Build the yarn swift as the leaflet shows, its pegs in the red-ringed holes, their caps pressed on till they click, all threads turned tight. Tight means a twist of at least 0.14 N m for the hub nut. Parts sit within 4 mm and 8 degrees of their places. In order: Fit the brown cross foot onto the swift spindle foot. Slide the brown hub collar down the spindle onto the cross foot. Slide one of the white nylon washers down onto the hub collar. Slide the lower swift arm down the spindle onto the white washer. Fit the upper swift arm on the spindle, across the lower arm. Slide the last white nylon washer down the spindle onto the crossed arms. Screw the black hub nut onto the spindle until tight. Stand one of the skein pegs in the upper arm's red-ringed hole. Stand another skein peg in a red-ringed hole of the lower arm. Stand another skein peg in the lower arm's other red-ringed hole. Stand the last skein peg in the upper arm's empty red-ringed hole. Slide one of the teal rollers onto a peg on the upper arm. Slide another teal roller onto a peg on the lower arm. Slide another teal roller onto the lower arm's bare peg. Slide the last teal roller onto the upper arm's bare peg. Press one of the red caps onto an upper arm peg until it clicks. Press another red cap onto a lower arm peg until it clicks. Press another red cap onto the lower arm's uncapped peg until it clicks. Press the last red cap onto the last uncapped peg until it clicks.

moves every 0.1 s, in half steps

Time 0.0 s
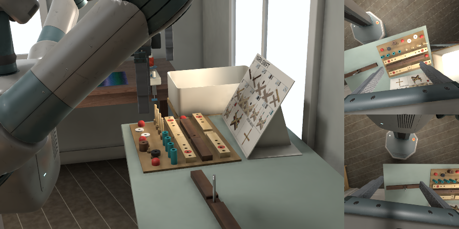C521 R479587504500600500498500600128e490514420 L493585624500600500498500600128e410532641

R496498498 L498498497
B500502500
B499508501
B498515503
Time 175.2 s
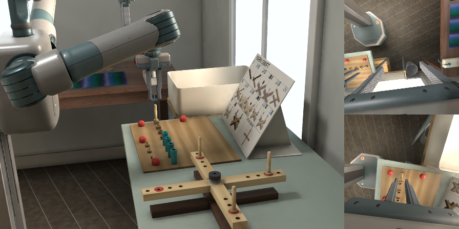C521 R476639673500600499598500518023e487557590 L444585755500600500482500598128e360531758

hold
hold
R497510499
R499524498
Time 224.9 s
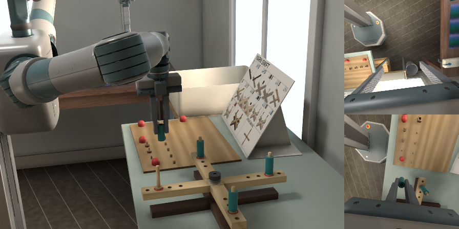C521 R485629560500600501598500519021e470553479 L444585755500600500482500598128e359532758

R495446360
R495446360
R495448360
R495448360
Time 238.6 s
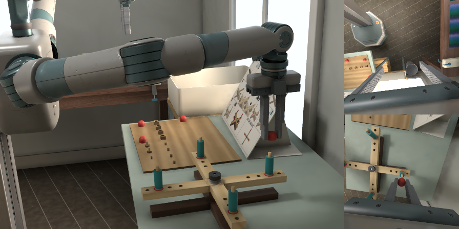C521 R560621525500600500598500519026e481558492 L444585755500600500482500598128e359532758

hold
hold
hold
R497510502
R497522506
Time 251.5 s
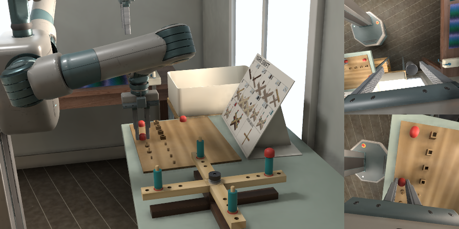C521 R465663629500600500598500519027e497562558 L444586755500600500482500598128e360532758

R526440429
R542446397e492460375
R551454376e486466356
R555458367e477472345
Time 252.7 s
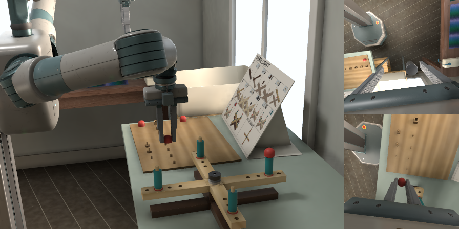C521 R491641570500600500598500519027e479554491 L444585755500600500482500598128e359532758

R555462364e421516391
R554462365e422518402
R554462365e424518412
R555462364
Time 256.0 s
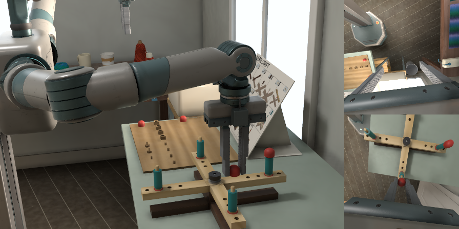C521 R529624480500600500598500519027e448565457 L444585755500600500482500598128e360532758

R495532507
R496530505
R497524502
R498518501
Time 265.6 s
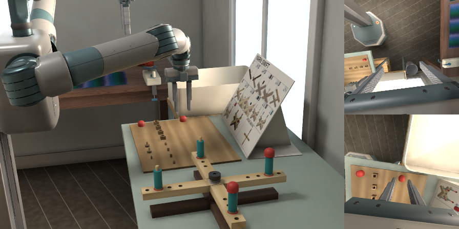C521 R503655680500600500598500519041e485568598 L444585755500600500482500598128e359531758

hold
hold
R498508497
R498518497
R498528497
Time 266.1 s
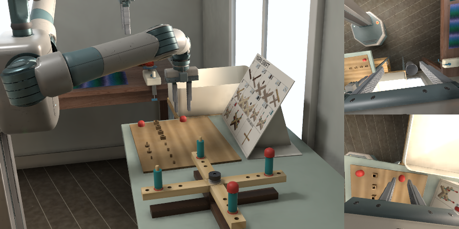C521 R503656680500600500598500519041e486569598 L444585755500600500482500598128e359531758

R499532498
R499534498
R499532498
R498528497
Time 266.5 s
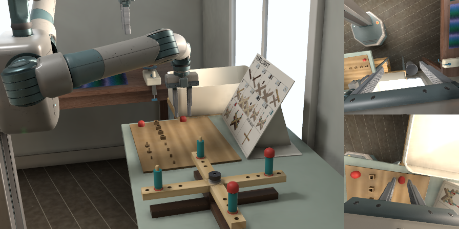C521 R503662680500600500598500519041e486573599 L444585755500600500482500598128e359531758

R498526497
R498520497
R499512498
R499504498
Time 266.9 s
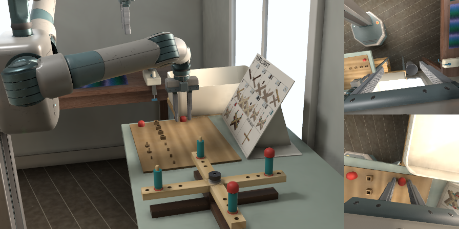C521 R503666679500600500598500519041e486575599 L444585755500600500482500598128e359531758

hold
hold
R499498498500500500475
hold
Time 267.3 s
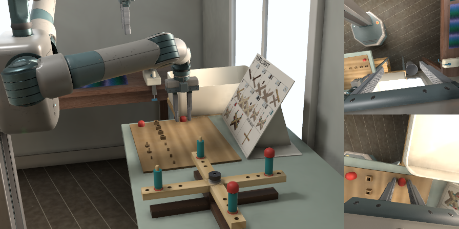C521 R503666679500600500598500519041e486575599 L444585755500600500482500598128e359531758

hold
hold
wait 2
R498476497
R498452492
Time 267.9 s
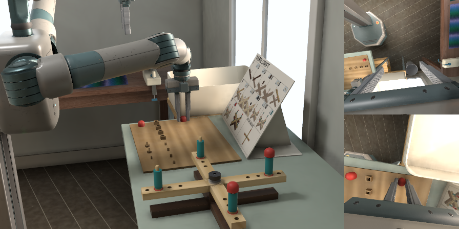C521 R503666680500600499598500519027e486575599 L444585755500600500482500598128e359531758

R501434462
R504432426
R508438389e537438396
R510444369e535438378
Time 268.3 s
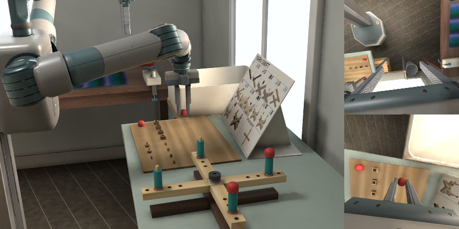C521 R504657673501600500598499519027e490566589 L444586755500600500482500598128e359531758

R509448361
R509450356
R509450356
R508452354
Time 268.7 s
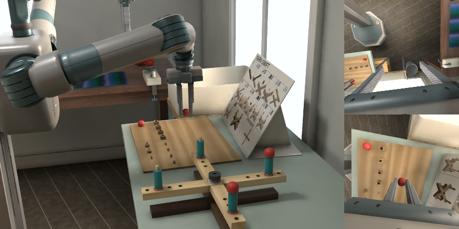C521 R506647649501600500598499519027e494557567 L444585755500600500482500598128e359532758

R509450356
R511452355e496462366
R511450355e488464364
R511452355e482468365
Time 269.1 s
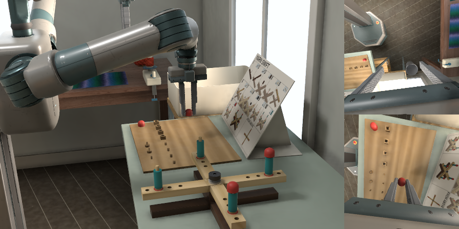C521 R508640626501600500598499519027e494550544 L444585755500600500482500598128e359532758

R508452354e476474366
R509450356e469480367
R509452356e463484369
R510452358e457486374
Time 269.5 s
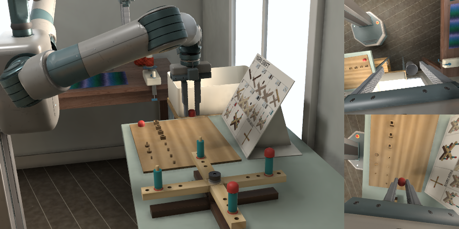C521 R510632603500600500598500519027e490546522 L444585755500600500482500598128e359532758

R509452356
R509450356
R509450356
R510452358
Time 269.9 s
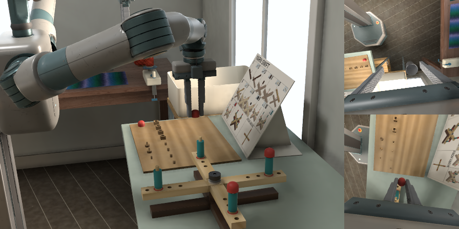C521 R512625583500600500598500519027e481545501 L444585755500600500482500598128e359532758

R510456362e439504399
R509464372
R506488402
R502512436
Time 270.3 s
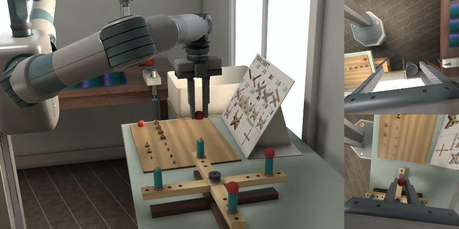C521 R514618559500600500598500519027e472546485 L444585755500600500482500598128e359532758

R500520468
hold
R500504496
hold
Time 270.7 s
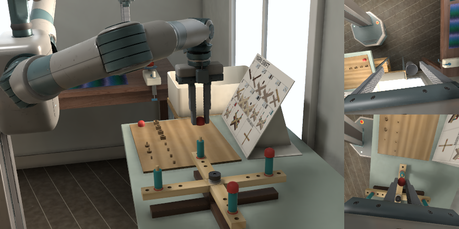C521 R514621555500600500598500519027e471548483 L444585755500600500482500598128e360532758

hold
R499512503
R499524505
R498534508
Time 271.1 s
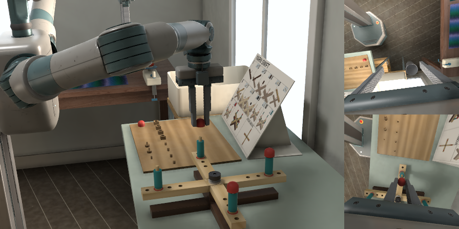C521 R514623556500600499598500519027e471549483 L444585755500600500482500598128e360532758

R498536508
R497532506
R498530504502500499500
R497526499
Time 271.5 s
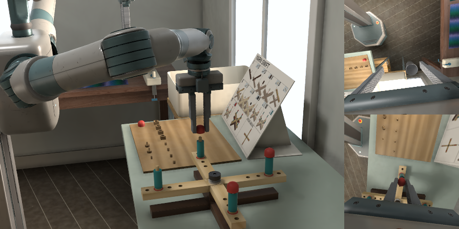C521 R514629557500600500598500519027e473551484 L444585755500600500482500598128e360532758

R499520498
R499516498
R499514498e503498505
R497514499e503498505
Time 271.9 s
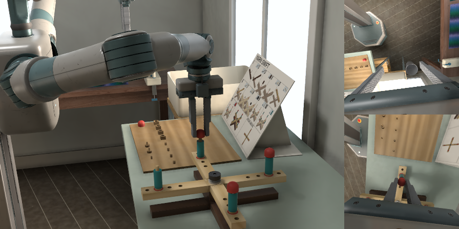C521 R514632557500600500598500519027e473553483 L444585755500600500482500598128e360532758

R497514499e505504504
R497518499e506510503
R499524498
R499530498
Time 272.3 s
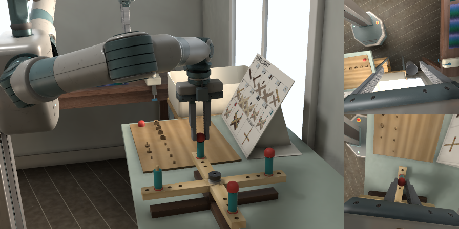C521 R514635557500600500598500519027e474554483 L444585755500600500482500598128e360532758

R499534498
R498532497
R496530498
R496528498
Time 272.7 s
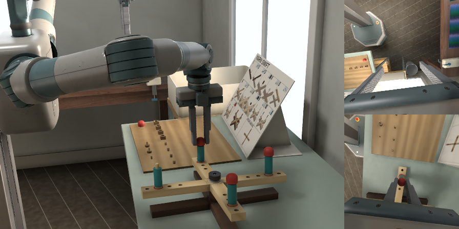C521 R514638557501600500598499519027e474556483 L443585755500600500482500598128e360532758

R497528495
R499524494
hold
hold
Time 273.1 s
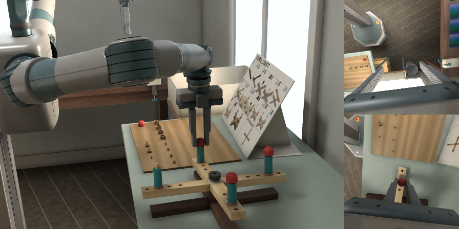C521 R514640558500600501598499519027e475557483 L444586755500600500482500598128e360532758

hold
hold
hold
hold
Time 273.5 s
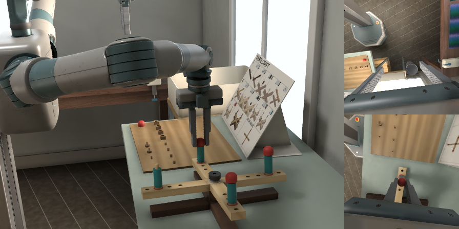C521 R514640558501600501598499519027e475557483 L444586755500600500482500598128e360532758

R498504492
R498494492
R499482494
R497474495
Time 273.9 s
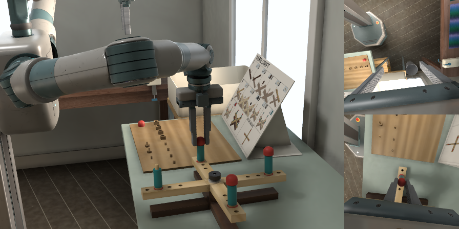C521 R514638557500600501598500519027e474556483 L444585755500600500482500598128e360532758

R498468497
R496464498
Re499484505
R499484498
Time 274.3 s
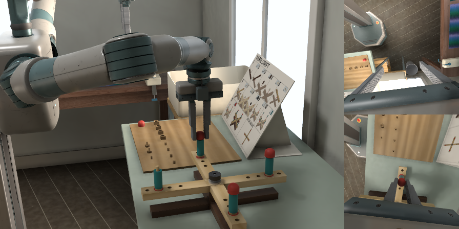C521 R514634557500600500598500519027e473554483 L444585755500600500482500598128e360532758

hold
hold
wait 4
R497500499
hold
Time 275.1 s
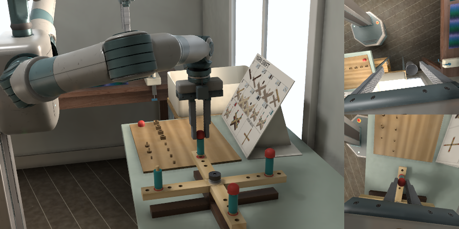C521 R514633557500600500598500519027e473553483 L444585755500600500482500598128e359532758

hold
R497506499
R499510498
R499510498
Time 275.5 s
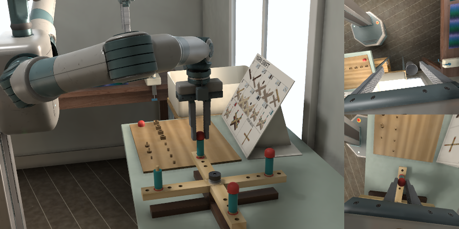C521 R514635557500600500598500519027e473554483 L444585755500600500482500598128e359532758

R499506498
hold
R497500499500500500514
hold
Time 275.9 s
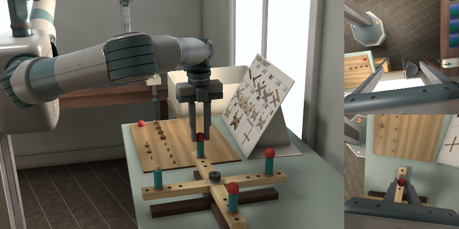C521 R514635557500600500598500519041e474554483 L444585755500600500482500598128e359532758

hold
hold
R499496498
R498478501
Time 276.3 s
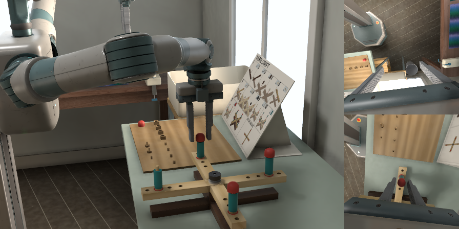C521 R514635557500600500598500519041e474554484 L444585755500600500482500598128e359532758

R493456508
R482446536
R466452566e517462546
R452476597e533464569
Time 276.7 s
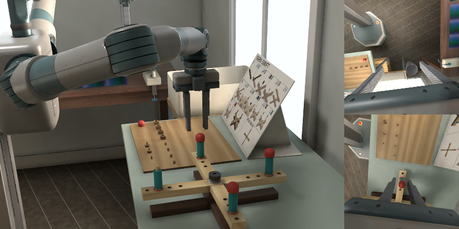C521 R511628564500600500598500519041e474550486 L444585755500600500482500598128e359532758

R444500615e543468586
R439520623
R437528627
R437528627
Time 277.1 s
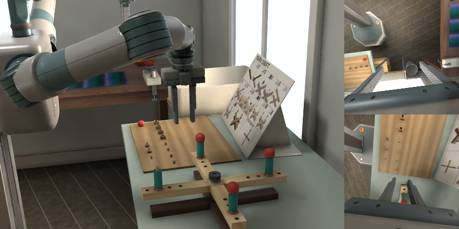C521 R502630584500600499598500519041e481546501 L444585755500600500482500598128e360532758

R435528628e546490619
R435528628e542490624
R437528627e537494631
R437528627e532498634
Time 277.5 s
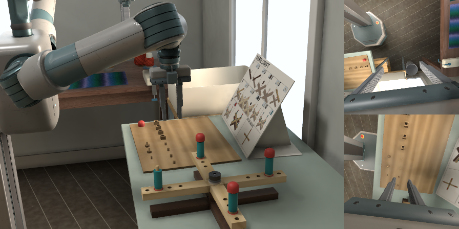C521 R492635605500600499598500519041e488544521 L444585755500600500482500598128e360532758

R437528627
R437528627
R438528628
R438528628
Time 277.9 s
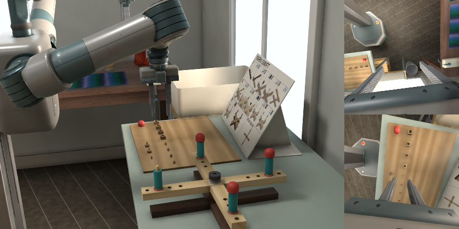C521 R482640626500600499598500519041e492544543 L444585755500600500482500598128e360532758

R437528627e498516644
R435528628e491516644
R437528627e482518644
R437528627
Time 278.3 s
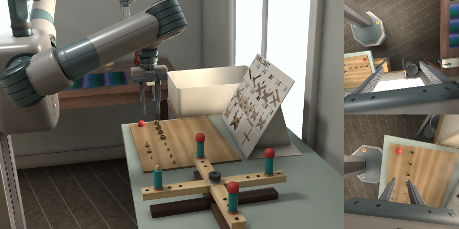C521 R472645647500600499598500519041e491546567 L444585755500600500482500598128e360532758

R439528626
R440530620
R446532610
R458538580
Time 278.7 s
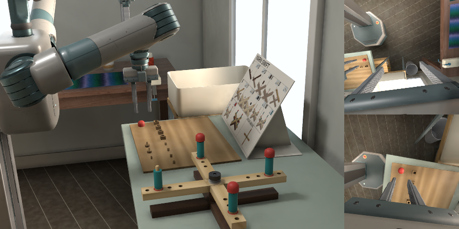C521 R464649664500600499598500519041e486552588 L444585755500600500482500598128e360531758

R474542547
R489532520
R494518506
hold
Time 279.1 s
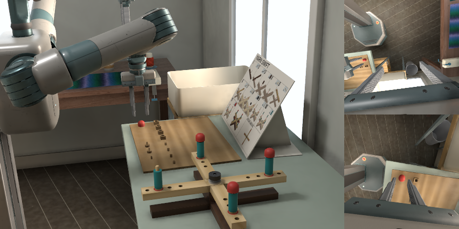C521 R461655670500600500598500519041e484556595 L444585755500600500482500598128e360531758

hold
hold
R499510498
R499520498
R499530498
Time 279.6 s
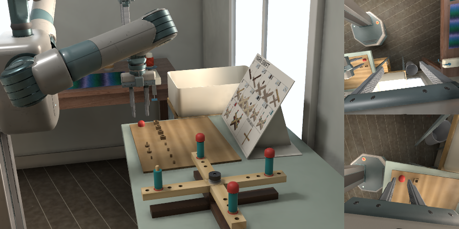C521 R461657671500600500598500519041e484557595 L444585755500600500482500598128e360531758

R499532498
R499532498
R499530498
R499528498
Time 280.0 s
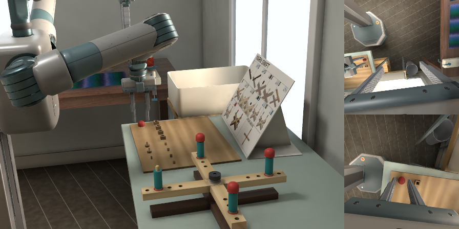C521 R461662671500600500598500519041e485560596 L444585755500600500482500598128e360531758

R498526497
R498518497
R498512497
hold
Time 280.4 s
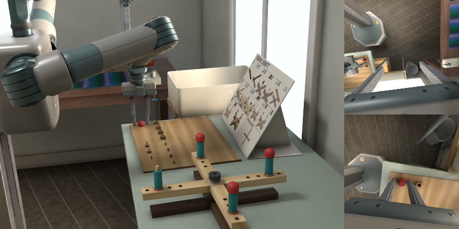C521 R461666671500600500598500519041e485563597 L444585755500600500482500598128e360531758

hold
hold
R499498498500500500475
hold
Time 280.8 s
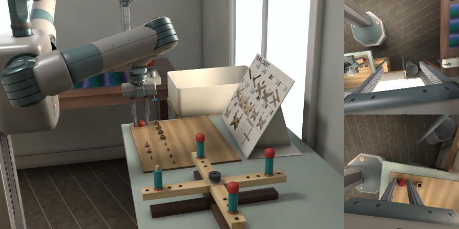C521 R461666671500600500598500519036e485563597 L444585755500600500482500598128e360531758

hold
hold
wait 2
R499476498
R499454491
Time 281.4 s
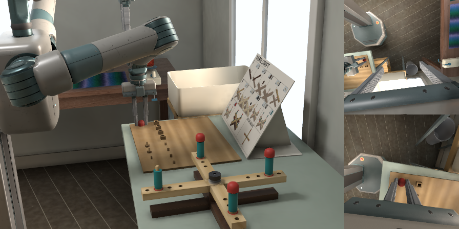C521 R461665671500600500598500519027e485563597 L444585755500600500482500598128e360531758

R504438463e507454464
R508438426e516444433
R513446391
R516454368
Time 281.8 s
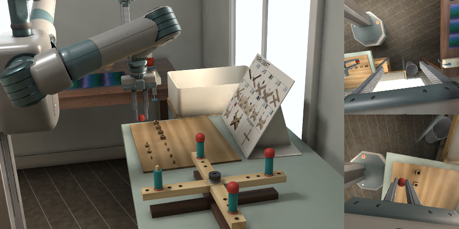C521 R463655659500600501598499519027e487554588 L444585755500600500482500598128e360531758

R517458358
R518460356
R518462356e514460365
R517462354
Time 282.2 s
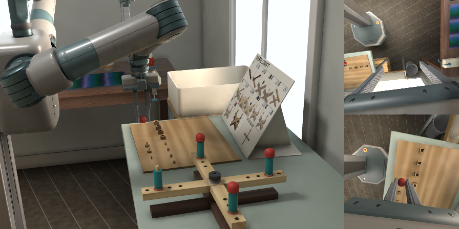C521 R466649636500600501598500519027e491547566 L444585755500600500482500598128e360532758

R517462354
R517462354
R517462354e486476349
R519462353e475478346
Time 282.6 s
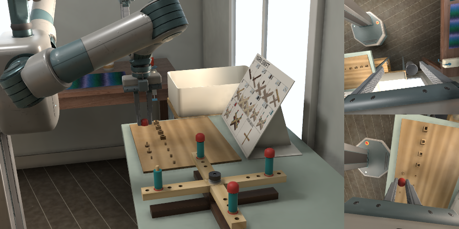C521 R469643613500600501598500519027e491542541 L444585755500600500482500598128e359532758

R517462354
R518462356
R518462356
R518462356e436504338
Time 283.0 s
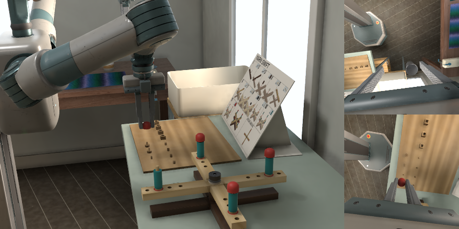C521 R472637590500600501598500519027e485540514 L444585755500600500482500598128e359532758

R517462354e425510338
R517462354e414516344
R518462356e407526348
R518462356e401536356
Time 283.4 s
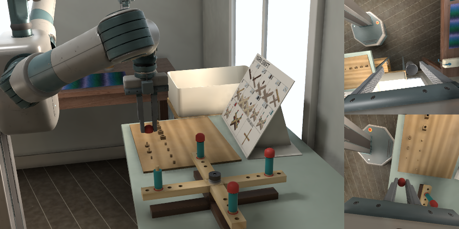C521 R475632570500600501598500519027e471543487 L444585755500600500482500598128e359532758

R518462356e396544364
R519462353e393554375
R519462353497500499500e391556388
R519462353
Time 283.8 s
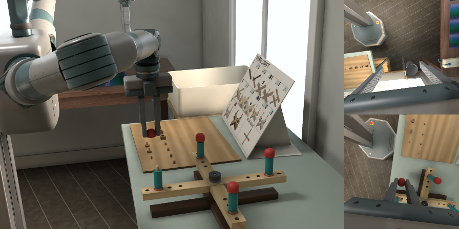C521 R479625544500600501598500519027e454551465 L444585755500600500482500598128e360532758

R520462355
R518462356
R518466360
R517472370
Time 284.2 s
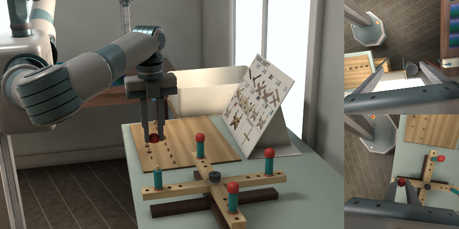C521 R482620524500600501598500519027e437563452 L444585755500600500482500598128e360532758

R514494400
R509516435
R503522466
hold
